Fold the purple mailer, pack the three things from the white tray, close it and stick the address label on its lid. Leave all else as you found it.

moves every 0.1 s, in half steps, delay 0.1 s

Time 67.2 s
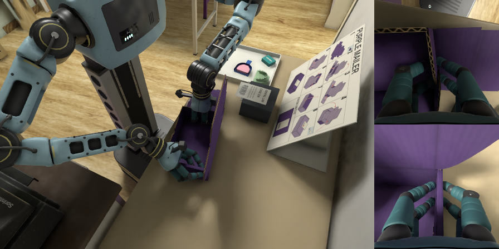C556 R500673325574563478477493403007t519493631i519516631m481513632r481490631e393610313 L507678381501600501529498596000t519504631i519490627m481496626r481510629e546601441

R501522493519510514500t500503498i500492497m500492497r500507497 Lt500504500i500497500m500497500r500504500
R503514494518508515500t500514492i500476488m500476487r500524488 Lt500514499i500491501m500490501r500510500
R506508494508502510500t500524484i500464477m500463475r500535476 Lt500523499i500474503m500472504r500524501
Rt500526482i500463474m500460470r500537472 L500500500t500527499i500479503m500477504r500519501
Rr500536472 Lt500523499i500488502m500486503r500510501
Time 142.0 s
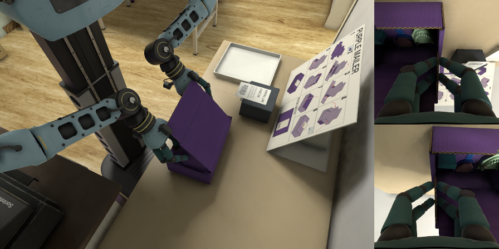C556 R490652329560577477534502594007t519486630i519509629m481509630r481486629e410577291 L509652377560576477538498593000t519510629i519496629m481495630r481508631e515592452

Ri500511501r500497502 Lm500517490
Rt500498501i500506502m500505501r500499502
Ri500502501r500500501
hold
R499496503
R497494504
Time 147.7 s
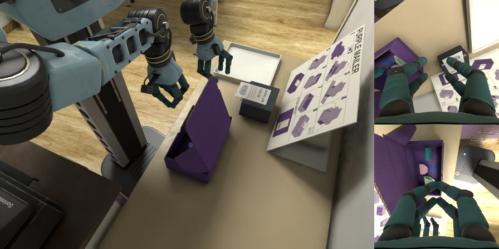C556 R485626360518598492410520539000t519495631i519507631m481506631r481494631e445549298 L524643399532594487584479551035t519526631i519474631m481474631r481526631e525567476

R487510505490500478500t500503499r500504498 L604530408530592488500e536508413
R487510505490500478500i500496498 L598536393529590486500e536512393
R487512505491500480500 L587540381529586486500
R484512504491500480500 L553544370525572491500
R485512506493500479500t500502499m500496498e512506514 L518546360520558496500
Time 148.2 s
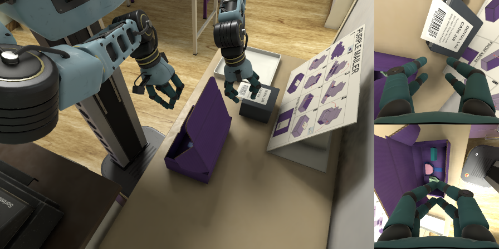C556 R484628360532594486414535537000t519495631i519507631m481506631r481494631e447551299 L544651378530594487594468490035t519526631i519474631m481474631r481526631e531570455

R486512503491500480500e511508512 L484548356513540499500
R487510505492500482500i500496498 L461550357510530501500
R489510504495500487500 L450550356509522504500
R490510503 L445550364507518505500
R490510503 L441542398505514504500
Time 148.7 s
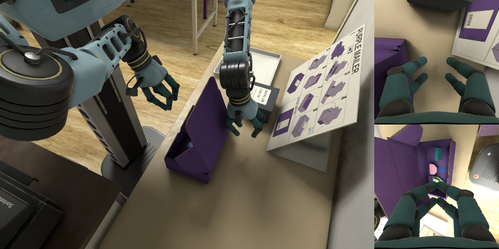C556 R482631361543589481419546535000t519494631i519507631m481506631r481494631e449553302 L539661349525596489590472466035t519526631i519474631m481474631r481526631e525577425

R492510502 L440532437503510501500
R493508504 L453520473
hold
Rm500497498 Li500499500
Rr500503498 L494502501500500500500m500500501
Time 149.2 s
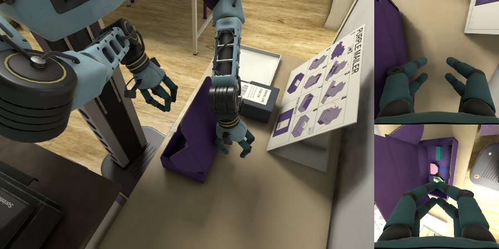C556 R481632361543588481419547535000t519494631i519507631m481507631r481494631e449554302 L531666341524596489589474462035t519526631i519475631m481474631r481526631e520580416

hold
hold
hold
R501466481499500498500t500500499i500498499m500498499r500502499
R502436462t500493500i500505500m500505500r500495500
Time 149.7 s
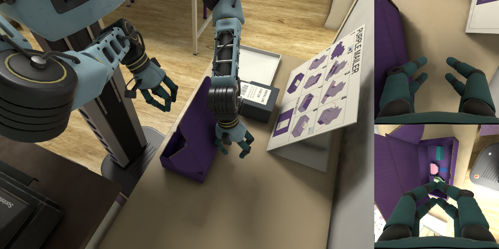C556 R481631361543588481419547535000t519494631i519507631m481507630r481493630e448554301 L531666341524597490589474462035t519526631i519474631m481474632r481526631e520580416

R504412445498502497500t500486500i500513500m500513501r500487501
R504404438498502497500t500485501i500515501m500515501r500485501
R507402434498504497500t500490500i500511500
R515408432498504497500t500496500i500505500m500505500r500494500
R533436431r500498500
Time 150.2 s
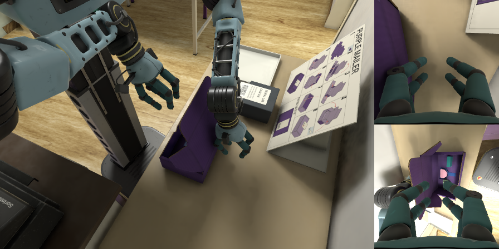C556 R483613348545587480420549536026t519479631i519521631m481521631r481479631e437539291 L531666341524597490589474462035t519526631i519474631m481474632r481526631e520580416

R548470434 Li500498499
R548502450t500501500r500501500 L498498501
R535524469499500498500i500499500 Li500498500
R524536485
R512542493t500501500m500499500r500501500
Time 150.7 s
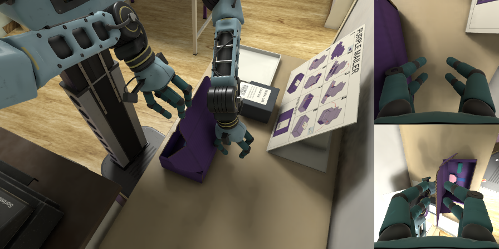C556 R491612339545587480421549536025t519479631i519521631m481521631r481479631e432538288 L531666341524597490589474462037t519526631i519473631m481474632r481526631e520580416

R503540501 Li500501500
R492534507500500500500
R482524512502500503500
R473516517504500511500
R465512528510500522500
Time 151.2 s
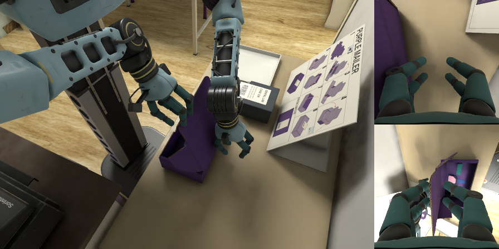C556 R490619340543588480420548537024t519480631i519520631m481520631r481480631e433541288 L531666341524596490589474462036t519526631i519473631m481474632r481526631e520580416

R461514538515500531500
R462516546518500540500
R466518553521500546500
R472520557522500547500
R477520558521500546500r500502500
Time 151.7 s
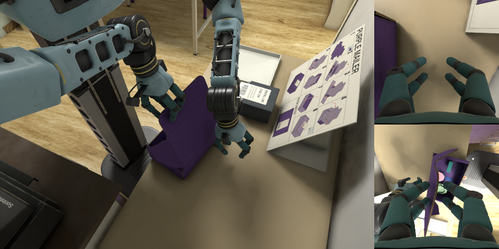C556 R482623348519598491411521541024t519480631i519520631m481520631r481479631e437543291 L531666341524596490589474462036t519526631i519473631m481474632r481526631e520580416

R484516554521500541500r500502499
R492510548517500534500
R501498538515500526500
R510486531512500521500r500501500
R518478524
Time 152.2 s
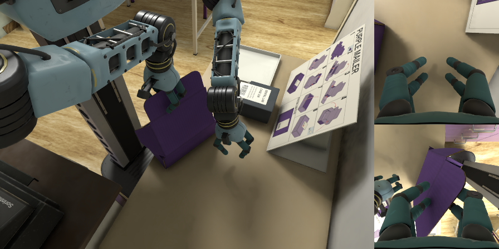C556 R480624357495600502409495542024t519480631i519521631m481520631r481480631e443546295 L531666341524596490589474462036t519526631i519473631m481474632r481526631e520580416

R522476520i500499500
R517480514
Re508492507
hold
hold
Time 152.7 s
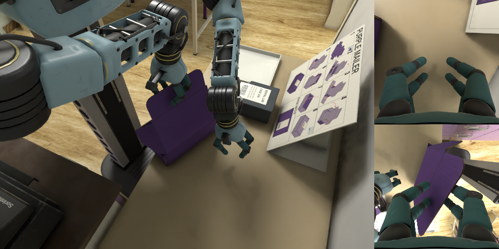C556 R484621360492600504410491542025t519480631i519521631m481520631r481480631e446545298 L531666341524596490589474462036t519526631i519473631m481474632r481526631e520580416

hold
Ri500498499
Rt500494500i500505499m500506500r500493500 L504480511499512498500
Ri500506499r500492500 L513450527498534497500
R497498502494512494500i500507500 L519420542495552496500
R491494505486536483500i500503500r500497500 L524406555495560496500
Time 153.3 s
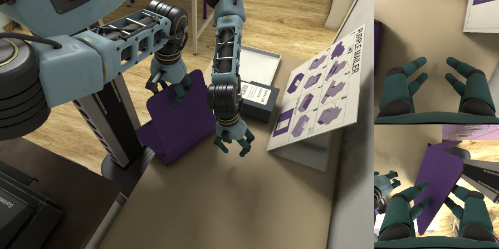C556 R484621360493600504410492542033t519475631i519524631m481524631r481475631e446545298 L532662343524596487584472454036t519526631i519473631m481474632r481526631e525577423

R483490507477558471500 L524404567495548498500
R477484508470572462500r500501500 L521412580494528501500
R468486500469572460500 L517426591492500507500
R458490487470564462500 L513440602493472513500
R450496473475554468500 L512452608494452517500e508466605
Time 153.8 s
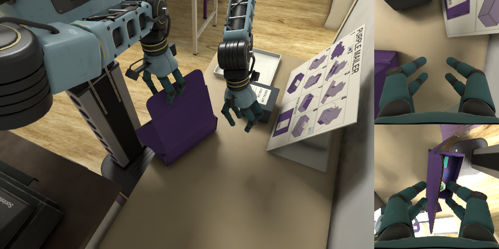C556 R480619360512598486434519573036t519474631i519526631m481526631r481474631e448542300 L537645358520595477572470438036t519526631i519473631m481474632r481526631e533567445

R445502462481546474500 L508458610495440519500
R443508459487546480500e491502489 L499462610495434519500
R442512461490550483500 L487466608497428520500
R446516468496554484500 L473472604500426521500
R451518477500560484500 L460480598503424521500
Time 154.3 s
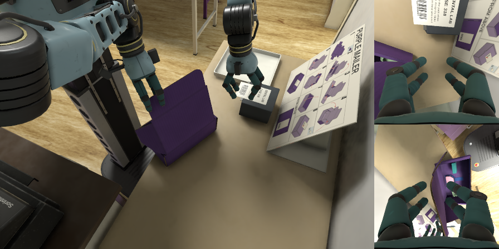C556 R470620352520593469467536587036t519474631i519526631m481526631r481474631e447543299 L537636380517597481594478475036t519526631i519473631m481474632r481526631e532561465

R458518487506564483500 L451486589505422522500
R463518495509566483500 L444488584506422524500
R466518505512568484500 L436490574508424523500
R470520512515568485500 L428490560510428522500
R475520516518566483500 L421492535509438520500
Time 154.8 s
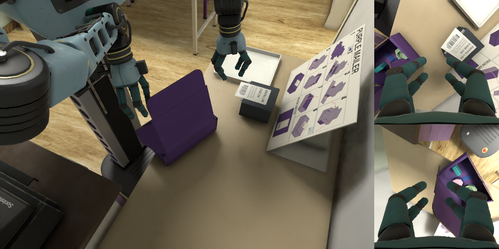C556 R462624350516593465512533594036t519474631i519526631m481526631r481474631e444551297 L527634397510599491596493526036t519526631i519473631m481474632r481526631e528559476

R479520516519562485500 L419492506508452514500
R484518513521556484500 L420494480501468506500
R490516510520550487500 L426494461494484497500
R495516507520544487500 L434494455485494490500e511524457
R500516504518538488500 L441496455482498485500e508526461
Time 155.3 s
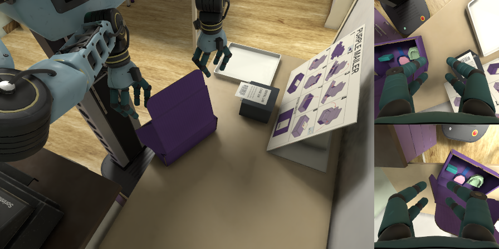C556 R459627353512595472552518584036t519474631i519526631m481526631r481474631e439559295 L512633396506600494586498551036t519526631i519473631m481474632r481526631e529563471

R506518499517530486500 L449496457480500484500
R511522491513524486500 L457498460480500484500
R510520490509516488500 L470498466482500487500
R508514493
hold
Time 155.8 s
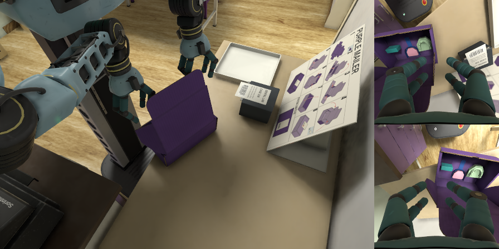C556 R461631353516596479568505573036t519474631i519526631m481526631r481474631e434562292 L504632388517597481586495552036t519526631i519473631m481474632r481526631e529568465

R500502500
hold
hold
R493502492490474503500e511482499 L498504501498504497500
R489506483483448507500 L500508500496510493500
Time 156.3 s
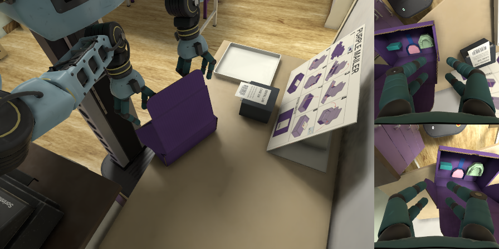C556 R462632353517596479568504573036t519474631i519526631m481526631r481474631e434561292 L503632387517596479586496551036t519526631i519473631m481474632r481526631e529568465

R487510477478430510500 L502514499494514490500
R491516475479430512500 L504518495494514490500
R498528476484448509500 L509530491
R507538476 L512538484
R513544474 L514546481
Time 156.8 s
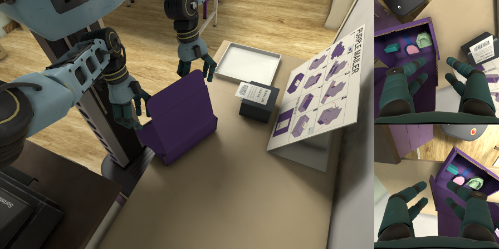C556 R461635348521595475533517593036t519474631i519526631m481526631r481474631e436556292 L505636386521595475589492545036t519526631i519473631m481474632r481526631e528570465

R514546476 L515546478
R511536483 L512536484
R506524490 L506524490
R501512497
hold
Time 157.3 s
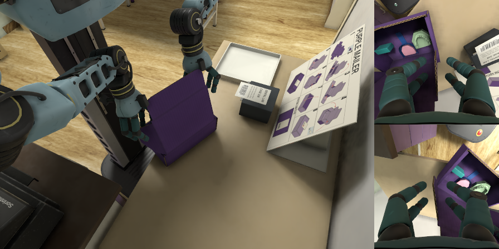C556 R463643344521595475530518594036t519474631i519526631m481526631r481474631e435558292 L508644382521595475589492545036t519526631i519473631m481474632r481526631e528572463

hold
hold
Rt500505500i500496500m500495500r500505500 Lt500496500i500504500m500506499r500495500
hold
Rt500505500i500496500m500495500r500505500 Lt500496500i500504500
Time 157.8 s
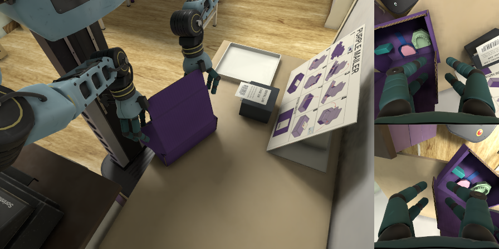C556 R463643344521595475530518594030t519477631i519524631m481523631r481477631e435558292 L508644382521595475589492545031t519523631i519476631m481478631r481523631e528572463

Rt500505500i500496500m500495500r500505500 Lt500496500i500504500m500505500r500495500
Rt500505500i500496500m500495500r500505500 Lt500496500i500504500m500504500r500495500
Rt500505500i500496500m500495500r500505500 Lt500496500i500504500m500504500
Rt500505500i500496500m500495500r500505500 Lt500496500i500504500m500504500r500495500
Rt500505500i500496500m500495500r500505500 Lt500496500i500504500m500504500r500495500
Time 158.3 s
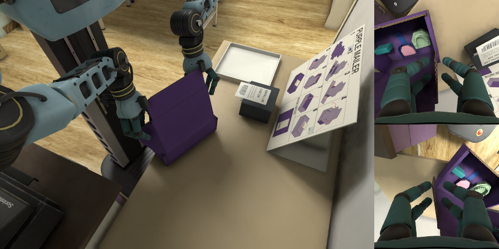C556 R463643344521595475530518594018t519485631i519519631m481516631r481484631e435558292 L508644382521595475589492545020t519517631i519481631m481483631r481517631e528572463

Rt500505500i500496500m500495500r500505500 Lt500496500i500504500m500504500
Rt500505500i500496500m500495500r500505500 Lt500496500i500504500m500504500r500495500
Rt500506500i500496500m500495500r500505500 Lt500496500i500504500m500504500r500495500
Rt500506500i500496501m500495500r500505500 Lt500496500i500504500m500504500
Rt500500499i500501501m500495500r500505500 Lt500496500i500499500m500504500r500495500
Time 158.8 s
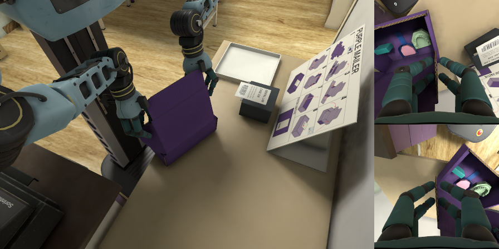C556 R463643344521595475530518594005t519492632i519513631m481510631r481491631e435558292 L508644382521595475589492545008t519511631i519487631m481489631r481510631e528572463

Ri500502500m500500499r500505500 Lt500496500m500504500r500495500
Rt500505498i500495498m500494497r500504498 Lt500496500m500504500r500499500
Rt500512496i500486494m500486493r500512494 Lt500496500m500499500r500501499
Rt500516494i500478490m500478489r500519489 Lt500500499i500502500m500502499r500497499
Rt500513493i500480490m500476487r500520488 Lt500496497i500510496m500510495r500488495
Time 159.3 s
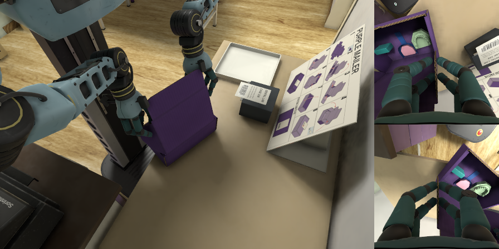C556 R463643344521595475530518594000t519496630i519510630m481508631r481494630e435558292 L508644382521594475589492545005t519506631i519485631m481491631r481509631e528572463

Lt500491495i500518493m500519491r500480491
Lt500488494i500520490m500522488r500477488
Rt500512494 Li500516492
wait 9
R500498500
R512496493507506501500 L503496496505490504500
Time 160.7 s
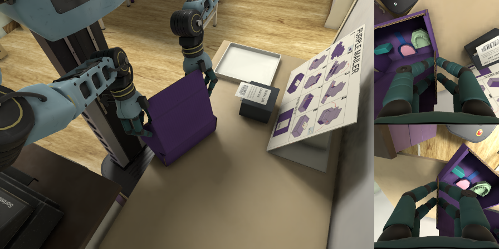C556 R463643344521595475530518594000t519496630i519509630m481508631r481494630e435558292 L508644382521594475589492545000t519505629i519491629m481493630r481506631e528572463

R528494484514514501500 L508494489508480510500
R545492477522528502500e476480481 L513490482509464516500
R556492473524540503500 L516490475511454519500
R568492474526548502500 L518490474509444520500
R572494474523550501500 L518492474508440518500
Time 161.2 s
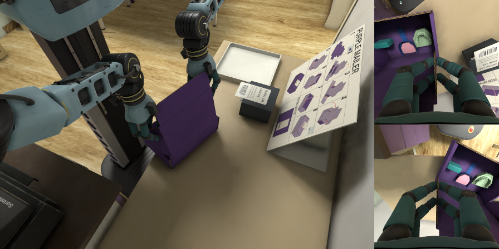C556 R472642340515598484548507588000t519496630i519509630m481507631r481494630e431556289 L510642379516597485577497564000t519505629i519491629m481493630r481506631e529574457

R573494475521544500500r500518490 L515494478504438516500
R571496475515534498500 L514496481501442511500
R567498472510514497500 L515498485499452507500
R561500470503496498500m500479488r500520489 L517500489499462503500e500504484
R557502471500482496500 L513500490499470498500
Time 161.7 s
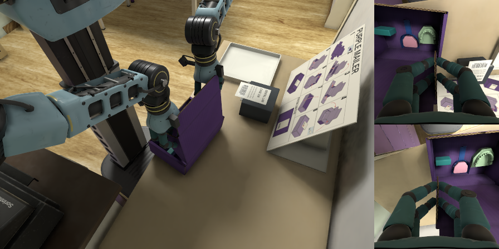C556 R486642335513599491564499577000t519495630i519509630m481507630r481494630e431556289 L514642375513599492548501588000t519505629i519491629m481493630r481506631e528576452

R551502472497476495500 L511502491497472495500
R542506477494476490500e508492502 L504504495494476490500
R532510480490476483500 L496510497491478484500
R517518486487480473500 L487516501487480473500
R503524494484484463500 L478524505484484463500t500491496i500515493m500522488r500478487
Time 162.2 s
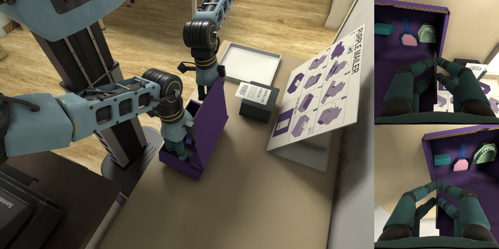C556 R495643330522597490551498586000t519496630i519509630m481507630r481494630e432555289 L515643374523597490532502595000t519505629i519491629m481493630r481506631e527578451

R485534502479488454500 L469532510479490454500
R473538508478492448500 L466538512479494450500
R468538513479494450500 L467538514480500452500
R472536511480492456500 L471536514485506456500
R478526505479486470500 L480528513497516465500
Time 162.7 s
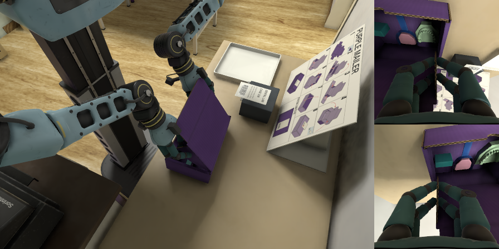C556 R491650330552583479543496590000t519495630i519509630m481507631r481494630e425564289 L510649376553583480529504595000t519505629i519491629m481493631r481506630e521587449

R485518502480480484500 L491520512506522474500
R491510500483484494500 L497510511
R496504500490490499500r500518490 L499506507
L500502504503506498500
L501502502
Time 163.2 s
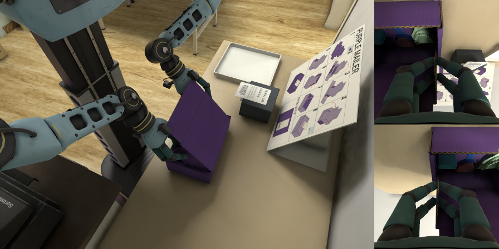C556 R489652330560577476535502594000t519495630i519509630m481507630r481494630e423567289 L508652378560576476539498592000t519505629i519491629m481493631r481506630e520588449

Rr500520489
hold
Rt500507497i500491496m500489495r500510495
Rt500499500i500499500m500501500r500499500
Rt500498500i500502500m500502500r500498500
Rt500496500i500504500m500504500r500496500
Rt500490500i500510500m500509500r500491500
Rt500488500r500490500
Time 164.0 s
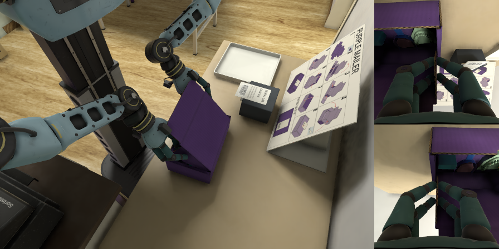C556 R489652330560577476535502594004t519491630i519512630m481510631r481490631e424567289 L508652378560576476539498592000t519505629i519491629m481493631r481506631e520588449

Rt500489500i500504501r500493500
Rt500496500i500501501
Rm500502500
Rt500502500
R497498502
R495494503
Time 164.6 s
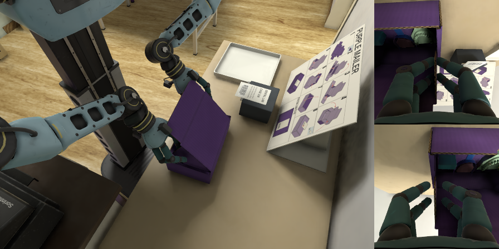C556 R489652330560577476535502594020t519482631i519518631m481518631r481482631e424567289 L508652378560576476539498592000t519505629i519491629m481493631r481506630e520588449

R487484505e497490495
R474470510e490484490
R460460515501500502500e485478485 Lt500490495i500514494m500522487
R449454519502500508500
R449462510506500515500
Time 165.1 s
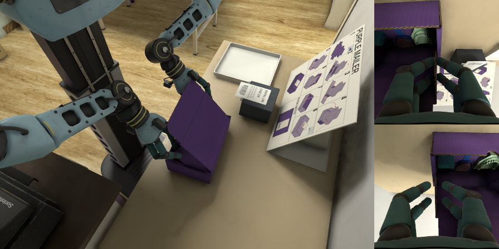C556 R484646332559577477534502594020t519482631i519518631m481518631r481482631e421564287 L508652378560576476539498592000t519505629i519491629m481493630r481506631e520588449

R452478488509500525500e455472477
R456492454511500533500e437464473
R455502415515500540500e420450471
R468488401510486543500e421440473
R491458414502458540500
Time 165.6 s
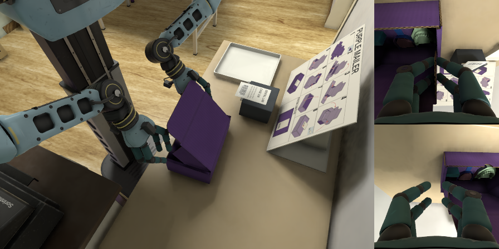C556 R474644322540590483532503595020t519482631i519518631m481518631r481482631e409556282 L508652378560577476539498592000t519505629i519491630m481493630r481506631e520588449

R516428434494432538500
R530412447490416535500e496424493
R539408460486410533500e515434498 Le502498499
R544410476486408533500
R554420507487406530500
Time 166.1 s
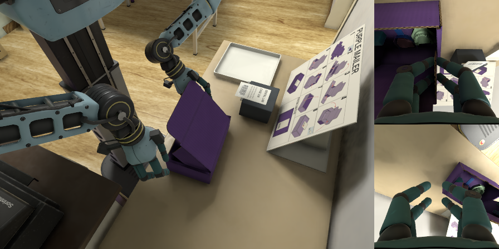C556 R479629311522597493478512597020t519482631i519518631m481518631r481482631e408541280 L508652378560577476539498592000t519505629i519491630m481493630r481506631e520588448

R567430547490404526500
R579442584492402523500
R586448613493402520500e633472550
R571462632496408518500e633482561
R543478648500424521500e622494567
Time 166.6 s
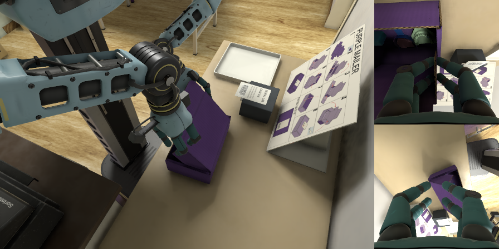C556 R494617326509600497421508561020t519482631i519518631m481518631r481482631e430534287 L508652378560577476539498592000t519505629i519491630m481493630r481506630e520588448

R506498655505442522500e603506566
R475514656509462525500e588520563
R456524634510476522500e566522553
R448526600
R454522562505494509500
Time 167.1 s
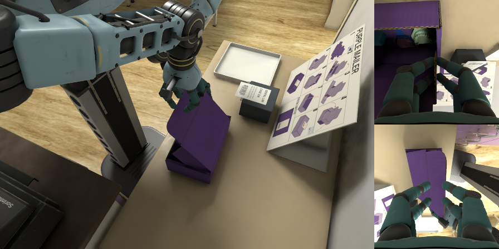C556 R491619354494600502407494537020t519482631i519518631m481518631r481482631e447536299 L508652378560577476540498592000t519505629i519491630m481492630r481506630e520588448

R469514531
hold
hold
hold
hold
R497498499t500504500i500495500m500496500r500505500
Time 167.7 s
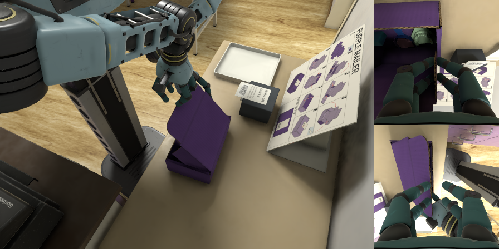C556 R487621358492600503407491536020t519482631i519518631m481518631r481482631e448538300 L508652378560577476540498592000t519505629i519491630m481492630r481506630e520588448

R496498497500498500500
R496500497i500495500m500496500
R498502497t500504500i500495500m500496500r500505500
R501504497i500495500m500496500r500505500
R503504498t500504500i500495500m500496500
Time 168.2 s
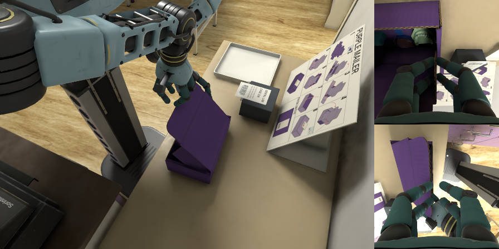C556 R487621358492600503407491535007t519488631i519511631m481513631r481488631e448538300 L508652378560577476540498592000t519505629i519491630m481492630r481506630e520588448

R503506498t500504500i500495500m500496500r500505500
R505506497t500504500i500495500m500496500r500505500
R505506497t500504500i500496500m500496500
R506506499t500498500m500496500r500503500
R504506500t499500500m500499500r500499500
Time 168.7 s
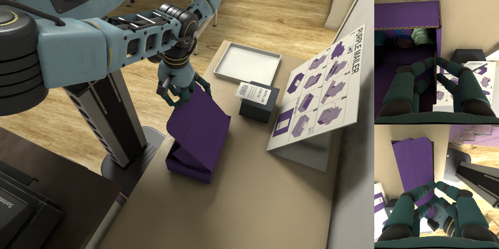C556 R488622357492600503407491535000t519492631i519506632m481509631r481496630e448539300 L508652378560577476540498592000t519505629i519491630m481492630r481506630e520588448

R503506498t500508496i500487493m500487494r500510495
Rt500516492i500477486m500476486r500520488
Rt500520488i500470479m500469479r500526482
R500502500t500519489i500471480m500470480r500525483
Rt500518490i500472480
hold
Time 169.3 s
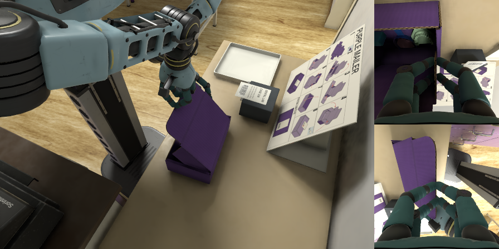C556 R489623357492600503407491535000t518494629i519504630m481508631r481499628e449539300 L508652378560577476540498592000t519505629i519491630m481492630r481506630e520588448

Rt500515492i500475483m500474483r500521486
Rt500509496i500484491m500483491r500512493 Lt500495498i500507497m500512494r500488494
Rt500502499i500494496m500493496r500502498 Lt500499500i500499500m500501500r500501500
Rt500499500i500499498m500497498r500497500 Lt500502500i500498500m500498500r500502500
Rt500499500i500499499m500497498 Lt500504500i500496500m500496500r500504500
Lt500512500i500489500m500490500r500513500
Rt500504498i500493496m500491496r500504498 Lt500520501i500482501m500482500r500519500
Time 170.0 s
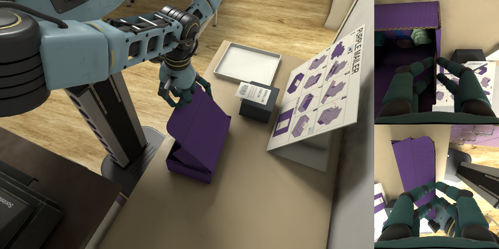C556 R489623357492600503407491535000t518491630i519505630m481510631r481497628e449539300 L509652378560577476540498592008t519510630i519486630m481487631r481510631e521588448

Rt500512494i500481489m500480489r500515492 Lt500516501i500488501m500486500r500516500
Rt500519490i500472481m500470481r500524485
Lm500497500
Rt500499502i500502502m500499501r500496504
Rt500500502m500498501r500497504
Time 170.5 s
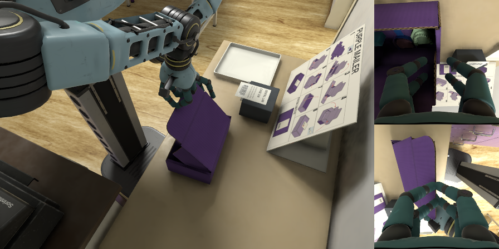C556 R489623357492600503407491535000t518493629i519504630m481509631r481498628e449539300 L509652378560577476539498592035t519526631i519475631m481474631r481526631e521588448

hold
Rt500504500i500499500m500494499 L497498502
Rt500505498i500491496m500489495r500504498 L497494502
L487484505
Rt500506498i500489496m500488495r500505498 L474470510
